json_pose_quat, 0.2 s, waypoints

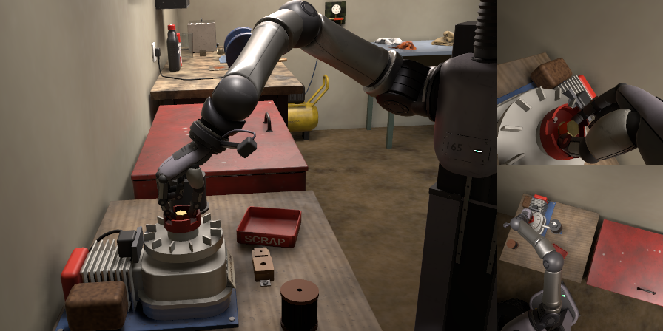R 619 -270 158, 0 0 -100, 83 -56 0, 10, tips 14 24 105, 13 55 105, 6 38 59, -8 35 51. Base. Camera 1072 286 502, -70 -63 -35, -66 75 -3
{"arm": {"position": [0.619, -0.270, 0.158], "rotation": [0.001, 0.884, 0.468, -0.002], "gripper": 0.010, "thumb": [0.014, 0.024, 0.105], "index": [0.013, 0.055, 0.105], "middle": [0.006, 0.038, 0.059], "ring": [-0.008, 0.035, 0.051]}, "base": [0.000, 0.000, 0.000]}

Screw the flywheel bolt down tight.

{"arm": {"thumb": [0.005, 0.024, 0.105], "index": [0.021, 0.054, 0.105]}}
